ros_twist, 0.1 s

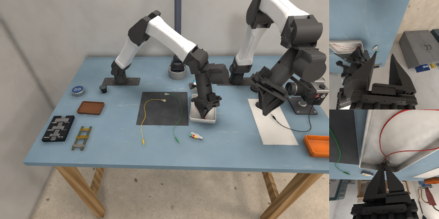R 321 109 841, 41 19 -89, -49 87 -4, 6. L 438 289 994, 20 -49 -85, 96 -9 28, 39. Camera 932 4 1487, -70 -6 -71, -5 100 -4

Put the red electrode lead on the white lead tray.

right_twist: {linear: {x: -0.003, y: -0.007, z: -0.002}, angular: {x: 0.00, y: 0.00, z: 0.00}}
right_gripper: {position: 0.019}
left_twist: {linear: {x: 0.000, y: -0.001, z: 0.000}, angular: {x: 0.00, y: 0.00, z: 0.00}}
left_gripper: {position: 0.039}
